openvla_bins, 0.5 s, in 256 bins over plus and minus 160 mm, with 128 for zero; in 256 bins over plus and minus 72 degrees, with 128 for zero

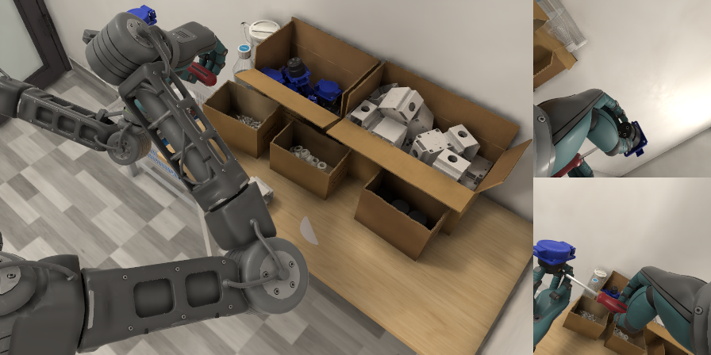R -120 -188 826, 9 34 93, 59 -77 23, 18, tips 14 31 123, 19 64 125, 4 64 124, -13 63 121. L -235 -263 897, -3 -66 -75, -65 58 -49, 27, tips 15 -25 124, 24 -68 125, 6 -67 125, -11 -44 56. Base. Camera 1579, 0 -60 -80

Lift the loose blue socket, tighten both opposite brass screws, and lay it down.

129 127 129 101 110 142 8 128 128 128 128 128 128 128 128 128 128 128 128 129 127 128 152 144 115 32 129 125 126 128 129 128 128 129 127 128 128 128 128 128 128
